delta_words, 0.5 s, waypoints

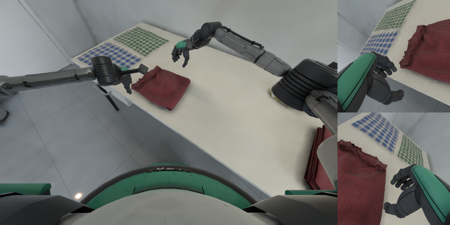R 59 387 547, -6 100 7, -72 -9 69, 45, tips 15 16 124, 21 77 125, 4 77 125, -13 77 122, -28 79 109. L -184 392 374, -2 100 9, 20 9 -97, 45, tips 15 -17 125, 21 -77 125, 4 -77 125, -13 -77 122, -28 -79 110. Base. Head 0 54. Camera 1322, 0 86 51, 100 0 0

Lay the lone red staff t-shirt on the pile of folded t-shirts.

R right 47 down 57 near 24 ccw 9 tipleft 1 open 6t500497500i500503500m500503500r500504500l500503500 L right 169 down 47 near 10 tipaway 1 ccw 13 tipleft 1 open 7t500504500i500497500m500497500r500497500l500497499 B500500500
